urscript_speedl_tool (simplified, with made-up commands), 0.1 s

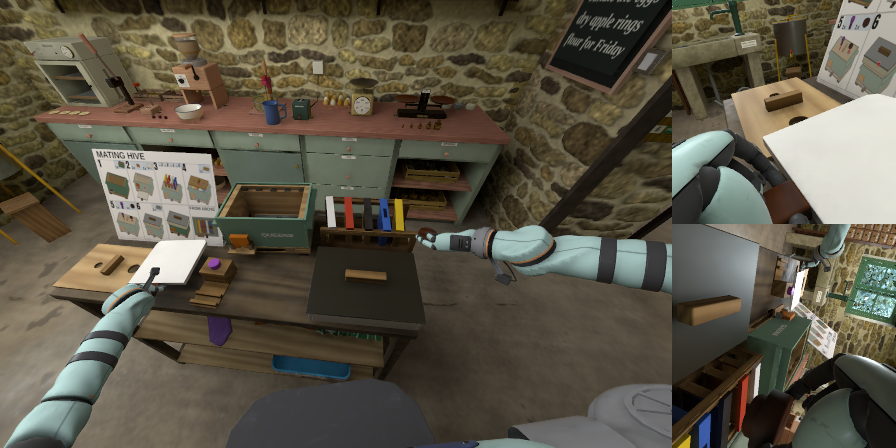R 248 435 390, -3 58 82, -100 0 -3, 23, tips 13 22 104, 13 76 106, 5 38 53. L -568 647 368, 6 81 58, 99 0 -11, 15, tips 15 -19 92, 14 -57 93, 5 -38 52. Base. Head -6 45. Camera 1566, 0 71 71, 100 0 0

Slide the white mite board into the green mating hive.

right: speedl(in_tool([0.000, 0.000, 0.000, 0.00, 0.00, 0.00]), a=5)
right: rq_move(231)
right: set_thumb([0.000, 0.000, 0.000])
right: set_index([0.000, 0.000, 0.000])
right: set_middle([0.000, 0.000, 0.000])
left: speedl(in_tool([0.084, 0.054, -0.143, 0.00, 0.00, 0.00]), a=5)
left: rq_move(254)
left: set_thumb([0.000, 0.000, 0.000])
left: set_index([0.000, 0.000, 0.000])
left: set_middle([0.000, 0.000, 0.000])
set_base([0.000, 0.000, 0.00])
set_head([0.00, 0.00])
